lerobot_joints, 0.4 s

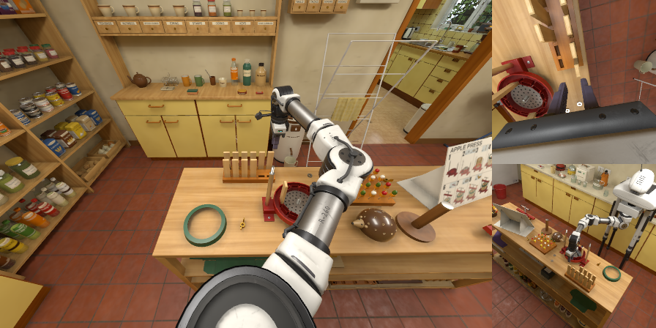R joints 45 96 -88 65 -85 95 -71, 867 -134 202, 0 1 -100, 100 2 0, 26. Torso joints 671. Base. Head 0 44. Camera 252 0 667, 72 0 -69, 0 -100 0
{"j1.pos": 44.8, "j2.pos": 96.4, "j3.pos": -87.7, "j4.pos": 64.7, "j5.pos": -84.8, "j6.pos": 94.6, "j7.pos": -71.0, "grip.pos": 24, "t1.pos": 671.3, "forward.pos": 0.0, "left.pos": 0.0, "turn_left.pos": 0.0, "pan.pos": 0.0, "tilt.pos": 44.0}

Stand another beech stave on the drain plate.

{"j1.pos": 42.4, "j2.pos": 94.7, "j3.pos": -89.0, "j4.pos": 62.1, "j5.pos": -86.0, "j6.pos": 92.8, "j7.pos": -70.9, "grip.pos": 24, "t1.pos": 671.4, "forward.pos": 0.0, "left.pos": -0.2, "turn_left.pos": 0.0, "pan.pos": 0.0, "tilt.pos": 44.0}
